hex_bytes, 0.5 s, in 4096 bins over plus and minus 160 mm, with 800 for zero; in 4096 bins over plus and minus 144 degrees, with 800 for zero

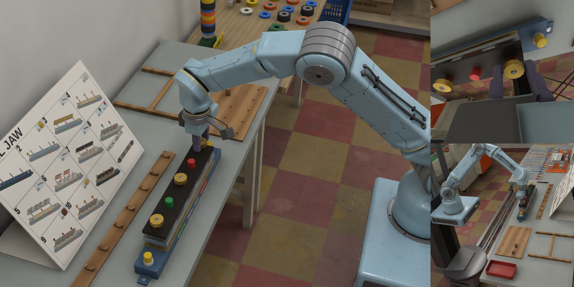R -46 894 1014, 0 100 0, 43 0 90, 34. Base. Camera 1003, 0 66 75, 100 0 0

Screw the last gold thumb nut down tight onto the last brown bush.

7438698017FC7FF4A886D800800800
